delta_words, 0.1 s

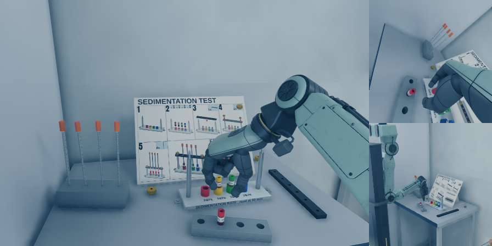R 99 297 496, 2 99 13, -89 -5 45, 19, tips 20 30 148, 20 83 150, 8 52 90, -13 49 80. Base. Camera 394, 0 27 96, 100 -2 0

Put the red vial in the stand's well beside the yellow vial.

R left 3 down 5 near 17 tipnear 5 ccw 1 tipleft 2t500499500i500500499m500500500r500500500 B500500500
